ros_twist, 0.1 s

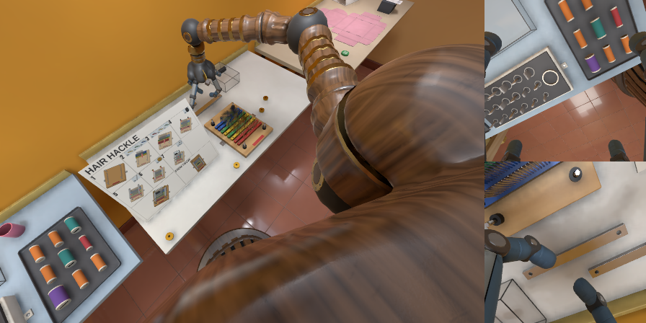R 800 -302 121, -2 0 -100, 84 54 -2, 37, tips 0 -28 163, 146 0 158, 0 29 163, -146 0 157. L 413 621 335, 0 0 -100, 50 -87 0, 195, tips 0 110 179, 110 0 179, 0 -110 179, -110 0 179. Base. Camera 90 -35 766, 40 -27 -88, -56 -83 0

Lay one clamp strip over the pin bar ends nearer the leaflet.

right_twist: {linear: {x: 0.108, y: 0.011, z: -0.023}, angular: {x: 0.07, y: 0.00, z: -0.75}}
right_gripper: {position: 0.037}
right_thumb: {thumb_x: 0.000, thumb_y: 0.000, thumb_z: 0.000}
right_index: {index_x: 0.000, index_y: 0.000, index_z: 0.000}
right_middle: {middle_x: 0.000, middle_y: 0.000, middle_z: 0.000}
right_ring: {ring_x: 0.000, ring_y: 0.000, ring_z: 0.000}
left_twist: {linear: {x: 0.000, y: 0.000, z: 0.000}, angular: {x: 0.00, y: 0.00, z: 0.00}}
left_gripper: {position: 0.195}
left_thumb: {thumb_x: 0.000, thumb_y: 0.000, thumb_z: 0.000}
left_index: {index_x: 0.000, index_y: 0.000, index_z: 0.000}
left_middle: {middle_x: 0.000, middle_y: 0.000, middle_z: 0.000}
left_ring: {ring_x: 0.000, ring_y: 0.000, ring_z: 0.000}
cmd_vel: {linear: {x: 0.000, y: 0.000}, angular: {z: 0.00}}
